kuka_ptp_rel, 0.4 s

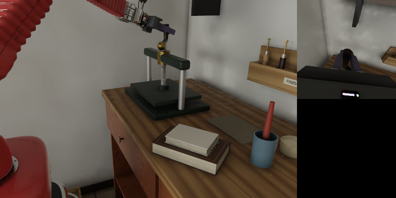R joints -39 41 68 -82 24 -89, 800 490 328, 91 21 -35, 23 -97 0, 27. Camera 220 -594 429, 36 86 -35, 92 -39 -1

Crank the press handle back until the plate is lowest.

PTP_REL {A1 5.62, A2 0.02, A3 0.36, A4 -1.59, A5 0.08, A6 1.60}
GRIP(22.0)
